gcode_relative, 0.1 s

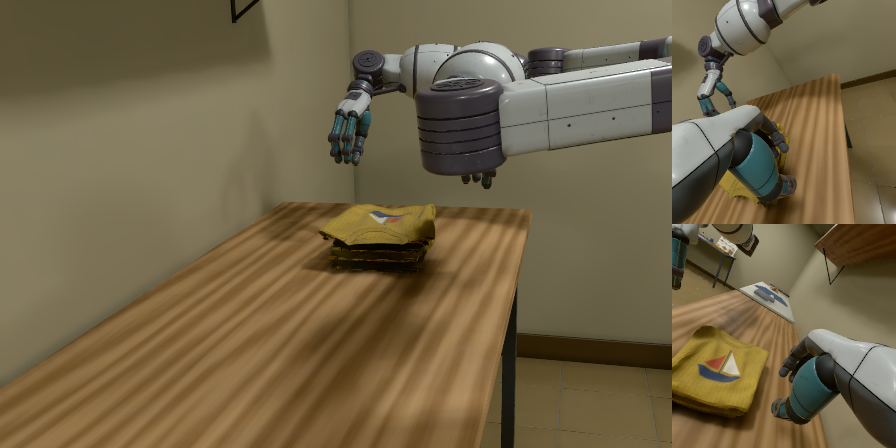R 886 -325 1002, 4 25 -97, 16 95 25, 40, tips 21 28 154, 30 89 155, 6 88 155. L 557 -149 997, 1 1 -100, -55 83 0, 42, tips 21 -27 153, 30 -89 154, 6 -89 155. Base. Camera 355 1431 1325, 30 -92 -26, -95 -30 -4

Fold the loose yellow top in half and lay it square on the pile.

T1 G91 G1 X4.2 Y11.6 Z-2.4 A-0.6 B0.3 C0.0 S41.6
T2 G91 G1 X1.6 Y-0.2 Z-5.6 A0.0 B0.0 C-1.9 S42.3
